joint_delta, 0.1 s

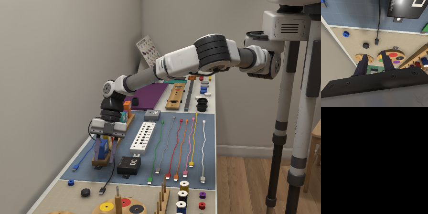R joints -64 107 116 95 -76 -75 39, 754 311 861, 8 51 -86, -95 -22 -22, 38. Torso joints 631. Base. Camera 422 1215 1381, 15 -93 -34, -99 -15 -2

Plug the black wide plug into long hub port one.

R542490555473546476560500 B500500500
